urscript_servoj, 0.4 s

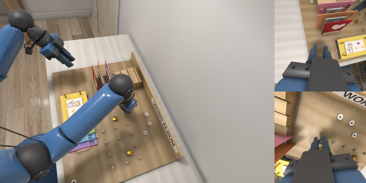R joints -24 30 81 1 -99 -6, 600 23 53, 18 10 -98, 50 -86 0, 16. L joints 27 -9 141 26 -105 -34, 415 282 124, 54 -20 -82, -34 -94 0, 24. Torso joints 622. Base. Camera 444 -284 692, 30 49 -82, 93 -34 14
servoj([-0.4224, 0.5307, 1.4071, 0.0219, -1.7289, -0.0987]) # right
rq_move(212) # right
servoj([0.4768, -0.1577, 2.4587, 0.4547, -1.8283, -0.6007]) # left
rq_move(190) # left
set_torso([0.622])
set_base([0.000, 0.000, 0.0000])

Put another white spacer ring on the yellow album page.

servoj([-0.5829, 0.3996, 1.6920, -0.0116, -1.8837, 0.0522]) # right
rq_move(254) # right
